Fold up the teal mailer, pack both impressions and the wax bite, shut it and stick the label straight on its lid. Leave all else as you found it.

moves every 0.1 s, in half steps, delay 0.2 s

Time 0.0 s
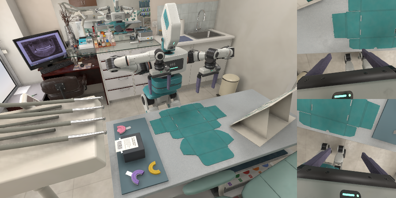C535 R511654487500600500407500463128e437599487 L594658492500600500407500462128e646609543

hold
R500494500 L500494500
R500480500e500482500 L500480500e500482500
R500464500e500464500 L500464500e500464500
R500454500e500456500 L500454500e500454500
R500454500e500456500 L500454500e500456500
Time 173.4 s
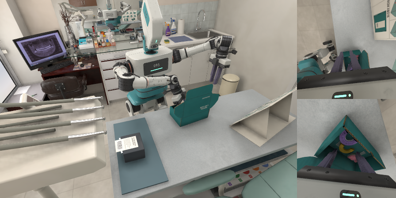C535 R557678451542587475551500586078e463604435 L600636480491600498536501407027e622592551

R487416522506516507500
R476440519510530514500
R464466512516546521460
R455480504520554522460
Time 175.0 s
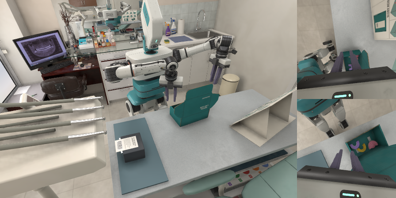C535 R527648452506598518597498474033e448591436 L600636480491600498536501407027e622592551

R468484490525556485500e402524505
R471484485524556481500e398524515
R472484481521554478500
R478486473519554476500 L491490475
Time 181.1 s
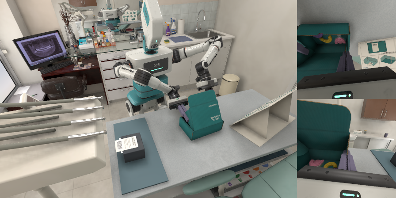C535 R550662418529518406404506472002e485602445 L592656437523576440590506543002e617588538

L500502500502500499532
hold
hold
hold
hold
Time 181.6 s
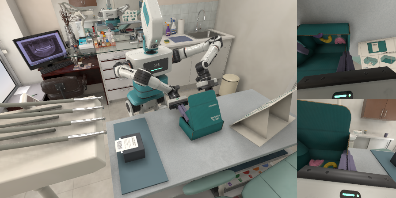C535 R550662418528518406404506472002e485602445 L592656437524577440590506543002e617588538

hold
L504498499502502499500
L510496499501508498500
L508484506501510498500
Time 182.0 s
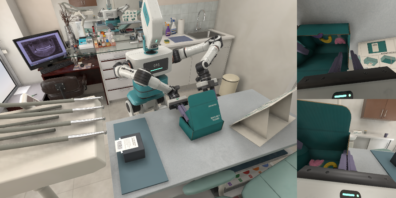C535 R550662418529518406404506472002e485602445 L592657437524577441590506544034e617588538

L497470521
L490460532
L488458534e498478530
R500504500502498501500 L509460535502502499500
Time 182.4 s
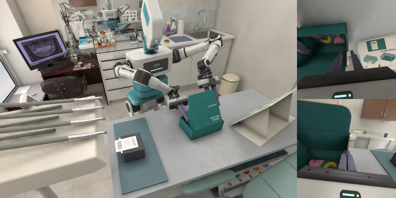C535 R550662418528518406404506472002e485602445 L593653439521577441592504539034e618587542

R498504499501496504500 L547462537502504499500
R498504499500494506500 L559464528508518500500
R498504499500492508500 L538460504518538499500
R498504501500494508500 L517454485524552498500
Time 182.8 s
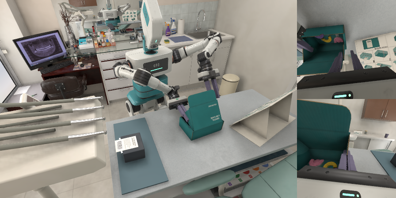C535 R549662418530518406405504470002e484602445 L596644447521578441593504538034e620586552

L509452479528558495500
L504454476527560491512
L497458472524558488500
L484466469521558486500
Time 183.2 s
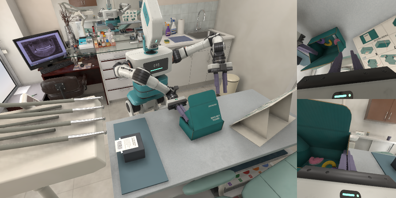C535 R549662418533518407406501466002e483601444 L602634446503587450600499504034e620586551

L470478466521558484500
L462488465518558483500
L459490463515558479500e441482418
L461490463515556477500
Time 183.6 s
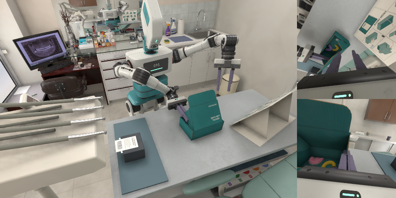C535 R549662418533518407406500466002e483601444 L599627440493594467591493460046e612582534

R500504500502500501500 L463490460512556476500
L463494460508558475500
L459496463505558474500
L449508470505546478500
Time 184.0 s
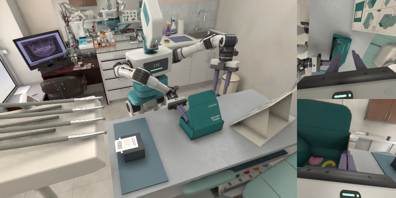C535 R549662418533518407406500466002e483601444 L590624431497598481564487424046e598580516

L430530477501524489500
L434540495499510496500
L461536518
L485528529
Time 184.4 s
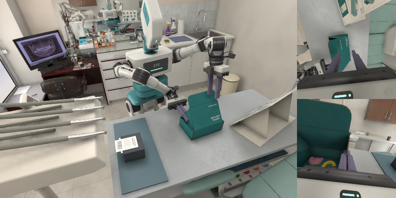C535 R549662418533518407406500466002e483601444 L580626426505599484535483408046e587580507

L495526526
L495532520
L496540516
R499502498 L497546511e514508507
